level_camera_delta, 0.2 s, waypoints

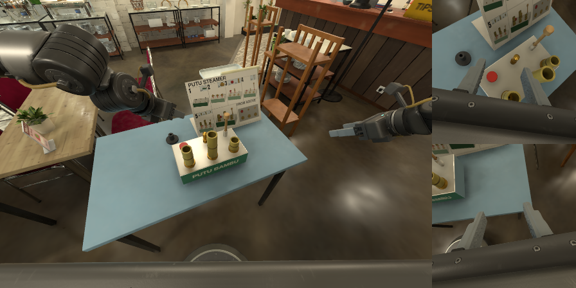R 411 351 357, -29 77 57, 90 0 44, 60. L -146 327 417, 30 72 62, 90 0 -43, 58. Base. Camera 645, 0 76 65, 100 0 0

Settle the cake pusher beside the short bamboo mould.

done
